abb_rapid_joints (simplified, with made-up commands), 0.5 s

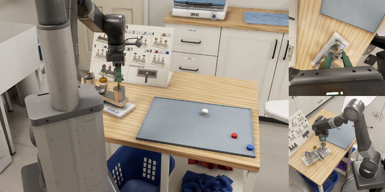R joints 33 32 90 0 58 73, 411 -311 165, 0 0 -100, -96 28 0, 33. Torso joints 481. Base. Camera -660 67 737, 78 -36 -51, -42 -91 0
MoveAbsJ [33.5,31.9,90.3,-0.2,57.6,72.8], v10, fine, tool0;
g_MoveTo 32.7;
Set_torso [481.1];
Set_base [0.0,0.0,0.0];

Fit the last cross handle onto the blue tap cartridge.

MoveAbsJ [33.4,32.8,90.7,-0.3,56.5,73.1], v20, fine, tool0;
g_MoveTo 17.7;
Set_base [-0.1,0.2,0.0];
